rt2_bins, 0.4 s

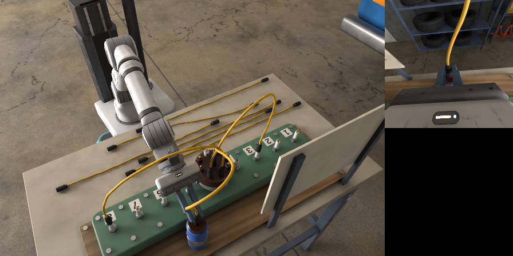R 829 -141 173, 87 -10 -49, -11 -99 0, 14. Base. Camera 1095 -310 867, -55 36 -76, 57 82 -3

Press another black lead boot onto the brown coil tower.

0 125 128 127 129 129 128 198 128 128 128
